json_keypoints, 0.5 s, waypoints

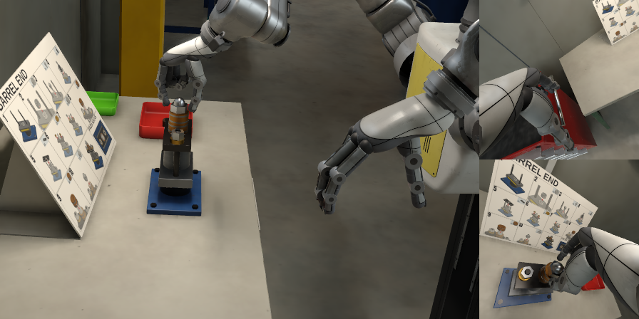R 624 -39 209, 0 -1 -100, 85 -52 0, 25, tips 14 22 134, 17 80 136, 6 47 80, -11 44 71. L 417 531 319, 0 0 -100, -100 0 0, 104, tips 9 10 133, 25 -112 135, 7 -113 135, -11 -113 131. Base. Camera 725 1292 750, -16 -88 -44, -99 13 8
{"right": {"points": [623.6, -37.9, 328.8, 604.5, -27.0, 208.7, 642.7, -50.4, 208.8], "thumb": [13.9, 22.4, 134.1], "index": [16.7, 79.6, 135.6], "middle": [6.5, 47.1, 79.9], "ring": [-10.9, 43.7, 70.9]}, "left": {"points": [417.3, 531.1, 439.1, 355.2, 530.9, 319.3, 478.9, 530.9, 319.0], "thumb": [8.8, 9.9, 133.1], "index": [24.9, -112.5, 134.8], "middle": [6.5, -112.6, 135.3], "ring": [-11.4, -113.3, 131.3]}, "base": [0.0, 0.0, 0.000]}

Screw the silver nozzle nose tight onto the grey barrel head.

{"right": {"points": [607.7, -44.3, 381.6, 585.3, -31.2, 261.5, 630.1, -58.7, 261.7], "thumb": [12.9, 15.3, 134.0], "index": [16.2, 86.2, 135.6], "middle": [6.2, 46.5, 79.8], "ring": [-10.8, 43.7, 71.0]}, "left": {"points": [417.1, 531.3, 439.0, 355.1, 531.2, 319.1, 478.8, 531.2, 319.0]}, "base": [0.0, 0.0, -0.001]}
